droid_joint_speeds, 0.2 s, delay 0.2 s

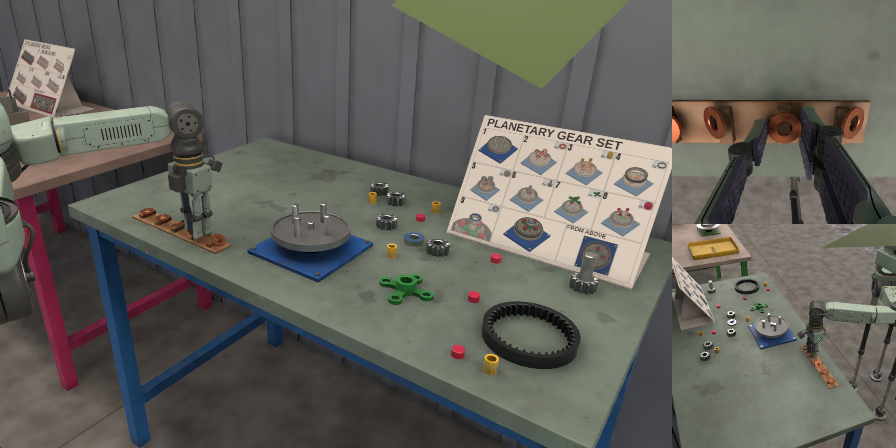R joints -59 102 87 95 78 92 -28, 746 93 33, 0 0 -100, -16 -99 0, 32. Torso joints 618. Base. Camera -124 -720 600, 80 42 -44, 47 -88 1

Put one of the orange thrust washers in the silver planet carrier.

[0.04, 0.13, -0.12, -0.07, -0.14, 0.12, 0.00, 0.82, 0.000, 0.000, 0.000, 0.00]
